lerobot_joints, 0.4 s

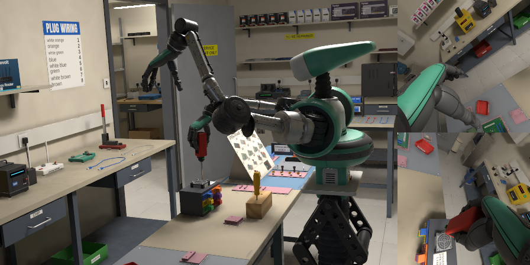R joints 84 46 -73 81 96 -67 -22, 571 -165 317, 0 0 -100, 59 81 0, 35, tips 15 22 124, 24 72 125, 5 73 126, -12 64 121, -28 67 109. L joints 105 48 -45 78 68 -113 19, 482 330 624, 0 0 -100, -100 1 0, 96, tips 15 12 123, 21 -106 124, 4 -106 125, -13 -107 122, -28 -104 102. Torso joints 405. Base. Camera -283 1816 763, 39 -90 -18, -92 -39 -6
{"right_j1.pos": 83.5, "right_j2.pos": 45.8, "right_j3.pos": -72.7, "right_j4.pos": 80.6, "right_j5.pos": 96.2, "right_j6.pos": -66.7, "right_j7.pos": -22.2, "right_grip.pos": 37, "right_thumb_x.pos": 14.9, "right_thumb_y.pos": 22.2, "right_thumb_z.pos": 124.2, "right_index_x.pos": 23.8, "right_index_y.pos": 71.6, "right_index_z.pos": 125.4, "right_middle_x.pos": 5.4, "right_middle_y.pos": 72.9, "right_middle_z.pos": 125.7, "right_ring_x.pos": -12.2, "right_ring_y.pos": 64.3, "right_ring_z.pos": 121.4, "right_little_x.pos": -28.0, "right_little_y.pos": 67.0, "right_little_z.pos": 109.1, "left_j1.pos": 105.4, "left_j2.pos": 47.7, "left_j3.pos": -44.8, "left_j4.pos": 77.7, "left_j5.pos": 68.4, "left_j6.pos": -113.2, "left_j7.pos": 19.4, "left_grip.pos": 100, "left_thumb_x.pos": 15.1, "left_thumb_y.pos": 12.0, "left_thumb_z.pos": 123.1, "left_index_x.pos": 21.1, "left_index_y.pos": -105.7, "left_index_z.pos": 124.2, "left_middle_x.pos": 4.0, "left_middle_y.pos": -106.2, "left_middle_z.pos": 125.3, "left_ring_x.pos": -12.5, "left_ring_y.pos": -106.9, "left_ring_z.pos": 121.6, "left_little_x.pos": -28.1, "left_little_y.pos": -104.4, "left_little_z.pos": 102.2, "t1.pos": 405.3, "forward.pos": 0.0, "left.pos": 0.0, "turn_left.pos": 0.0}

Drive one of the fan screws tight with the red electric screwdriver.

{"right_j1.pos": 82.9, "right_j2.pos": 46.3, "right_j3.pos": -72.9, "right_j4.pos": 81.6, "right_j5.pos": 95.7, "right_j6.pos": -66.0, "right_j7.pos": -22.0, "right_grip.pos": 21, "right_thumb_x.pos": 22.5, "right_thumb_y.pos": 76.4, "right_thumb_z.pos": 94.1, "right_index_x.pos": 20.3, "right_index_y.pos": 37.5, "right_index_z.pos": 111.3, "right_middle_x.pos": 4.9, "right_middle_y.pos": 50.5, "right_middle_z.pos": 116.9, "right_ring_x.pos": -11.6, "right_ring_y.pos": 59.0, "right_ring_z.pos": 119.6, "right_little_x.pos": -27.9, "right_little_y.pos": 66.8, "right_little_z.pos": 109.1, "left_j1.pos": 105.4, "left_j2.pos": 47.8, "left_j3.pos": -44.8, "left_j4.pos": 77.8, "left_j5.pos": 68.5, "left_j6.pos": -113.2, "left_j7.pos": 19.4, "left_grip.pos": 100, "left_thumb_x.pos": 15.1, "left_thumb_y.pos": 12.0, "left_thumb_z.pos": 123.1, "left_index_x.pos": 21.1, "left_index_y.pos": -105.7, "left_index_z.pos": 124.2, "left_middle_x.pos": 4.0, "left_middle_y.pos": -106.2, "left_middle_z.pos": 125.3, "left_ring_x.pos": -12.5, "left_ring_y.pos": -106.9, "left_ring_z.pos": 121.6, "left_little_x.pos": -28.1, "left_little_y.pos": -104.4, "left_little_z.pos": 102.2, "t1.pos": 405.3, "forward.pos": 0.0, "left.pos": -0.2, "turn_left.pos": 0.0}
